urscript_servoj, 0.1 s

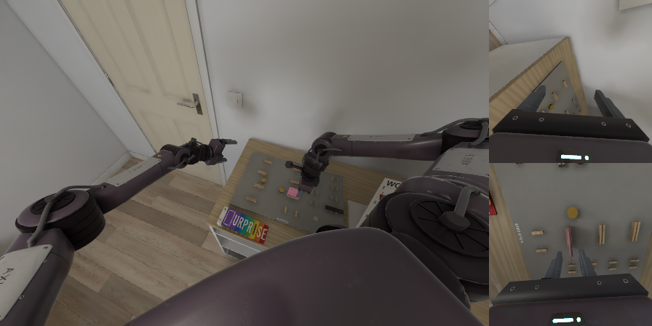R joints 79 84 -113 106 -57 -10 65, 341 -426 90, 0 0 -100, 69 -72 0, 32. L joints 72 2 -102 51 -16 16 -26, 622 -196 184, 23 -80 -55, 5 -56 83, 96. Torso joints 898. Base. Head -26 52. Camera 124 -36 753, 56 -27 -79, -44 -90 0
servoj([1.3746, 1.4653, -1.9763, 1.8481, -0.9906, -0.1799, 1.1430]) # right
rq_move(181) # right
servoj([1.2551, 0.0383, -1.7802, 0.8864, -0.2853, 0.2855, -0.4487]) # left
rq_move(31) # left
set_torso([0.898])
set_base([0.000, 0.000, 0.0000])
set_head([-0.4503, 0.8989])

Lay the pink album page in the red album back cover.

servoj([1.3948, 1.4611, -2.0034, 1.8429, -0.9832, -0.1762, 1.1422]) # right
rq_move(255) # right
servoj([1.2538, 0.0364, -1.7808, 0.8831, -0.2846, 0.2870, -0.4494]) # left
set_base([0.000, 0.000, 0.0002])
